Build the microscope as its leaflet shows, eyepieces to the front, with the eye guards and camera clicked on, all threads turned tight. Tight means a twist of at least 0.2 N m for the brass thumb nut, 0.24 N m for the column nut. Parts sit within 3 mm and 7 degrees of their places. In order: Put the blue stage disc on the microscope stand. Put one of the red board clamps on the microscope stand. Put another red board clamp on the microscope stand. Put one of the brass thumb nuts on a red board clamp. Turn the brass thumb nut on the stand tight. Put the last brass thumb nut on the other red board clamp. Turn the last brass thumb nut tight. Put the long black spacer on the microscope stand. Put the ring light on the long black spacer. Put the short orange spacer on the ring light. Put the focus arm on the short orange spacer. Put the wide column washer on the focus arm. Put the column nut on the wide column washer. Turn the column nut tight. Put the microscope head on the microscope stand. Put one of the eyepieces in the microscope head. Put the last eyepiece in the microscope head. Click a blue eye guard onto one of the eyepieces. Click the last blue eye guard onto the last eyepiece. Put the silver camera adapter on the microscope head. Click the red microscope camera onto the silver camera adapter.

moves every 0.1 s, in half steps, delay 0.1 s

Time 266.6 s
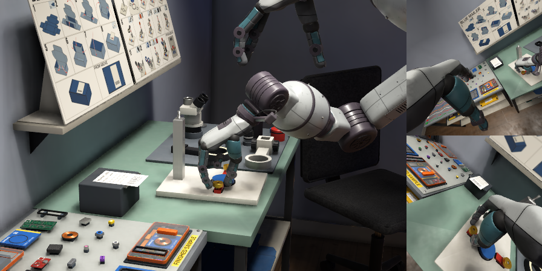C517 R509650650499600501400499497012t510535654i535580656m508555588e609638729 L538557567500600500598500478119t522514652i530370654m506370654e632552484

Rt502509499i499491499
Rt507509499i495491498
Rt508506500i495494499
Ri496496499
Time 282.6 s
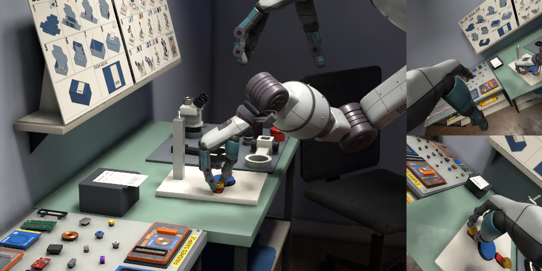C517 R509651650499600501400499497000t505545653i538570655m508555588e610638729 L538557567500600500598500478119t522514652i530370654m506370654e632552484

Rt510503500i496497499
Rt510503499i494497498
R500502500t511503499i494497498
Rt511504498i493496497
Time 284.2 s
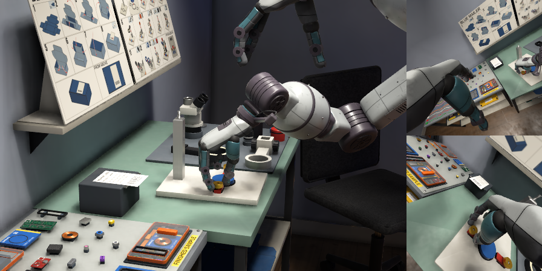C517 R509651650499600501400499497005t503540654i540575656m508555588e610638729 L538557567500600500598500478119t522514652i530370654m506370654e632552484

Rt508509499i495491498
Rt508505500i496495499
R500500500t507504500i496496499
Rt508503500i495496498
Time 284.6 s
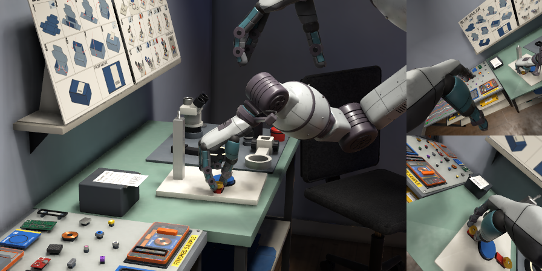C517 R509651650499600501400499497000t506545653i538570655m508555588e610638729 L538557567500600500598500478119t522514652i530370654m506370654e632552484

Rt509503499i494497498
Rt511503499i494497498
Rt512504498i494496497
Rt512505498i494495498
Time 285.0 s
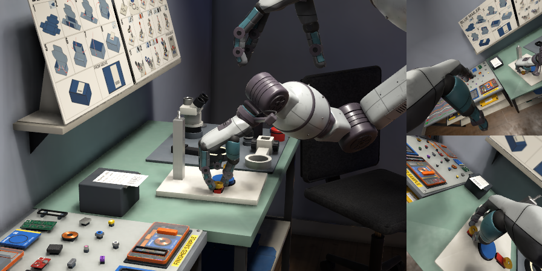C517 R509651650499600501400499497003t510541653i533575656m508555588e610638729 L537557567500600500598500478119t522514652i530370654m506370654e632552484

Rt511506498i494494498
Rt509507498i495493498
Rt504499500i497501500
Rt501496500i499504500
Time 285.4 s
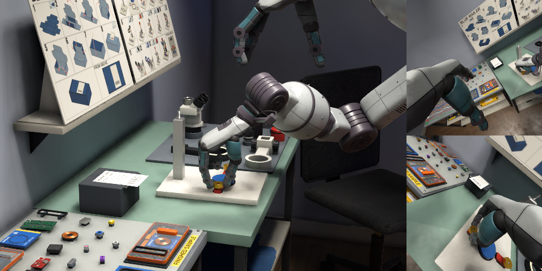C517 R509651650499600501400499497009t520538653i525578655m508555588e610638729 L537557567500600500598500478119t522514652i530370654m506370654e632552484

Rt500495500i500504500
Rt496497500i505502500
Rt489502500i511498500
Rt485507500i515494500
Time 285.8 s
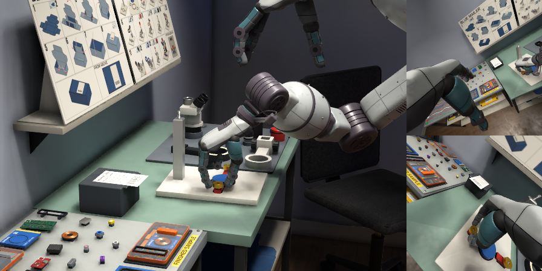C517 R509651650499600501400499497015t520533653i525582656m508555588e610638729 L538557567500600500598500478119t522514652i530370654m506370654e632552484

Rt486509500i513492500
Rt493509499i506492499
Rt502509499i499492498
Rt507509499i495491498
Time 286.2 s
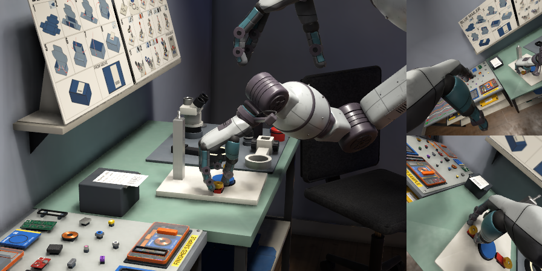C517 R509651650499600501400499497003t503541653i541574656m508555588e610638729 L538557567500600500598500478119t522514652i530370654m506370654e632552484

Rt508505500i495494499
Rt507504500
Rt508503500i496496499
Rt509503499i495496498
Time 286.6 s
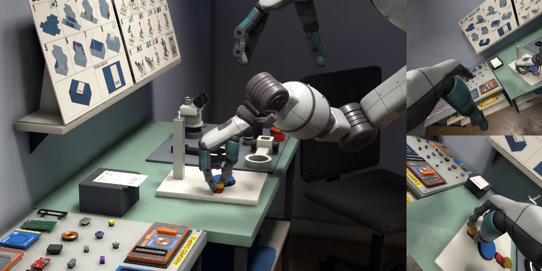C517 R509651650499600501400499497000t506545653i538571655m508555588e610638729 L538557567500600500598500478119t522514652i530370654m506370654e632552484

R500502500t510503499i494497498
Rt511504499i493497498
Rt511505499i493496498
Rt511506498i493494498
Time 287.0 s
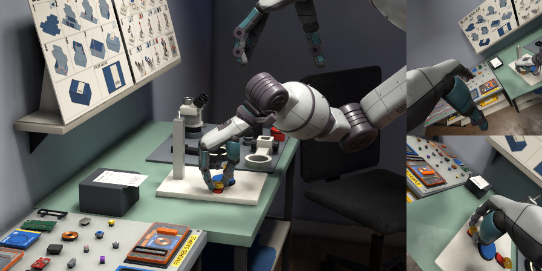C517 R509651650499600500400499497004t512540653i532575656m508555588e610638729 L537557567500600500598500478119t522514652i530370654m506370654e632552484

Rt510507498i495493498
Rt505499499i496500499
Rt503497499i499502499
Rt502495500i500504500
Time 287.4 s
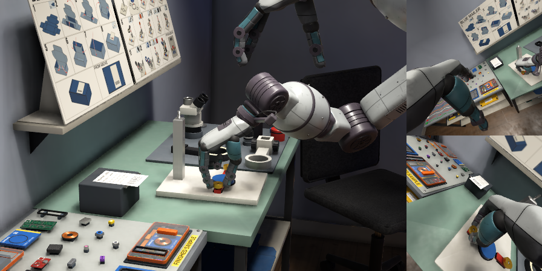C517 R509651650499600501400499497009t520537653i524579656m508555588e610638729 L537557567500600500598500478119t522514652i530370654m506370654e632552484

Rt498497500i502503500
Rt492500500i508501500
Rt485505500i513496500
Rt485509500i515492500
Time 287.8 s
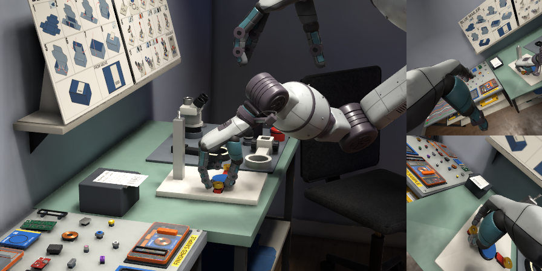C517 R509651650499600501400499497015t518533653i527582655m508555588e610638729 L538557567500600500598500478119t522514652i530370654m506370654e632552484

Rt490509500i509491500
Rt499509500i502492499
Rt505509499i496491498
Rt507509499i494491498
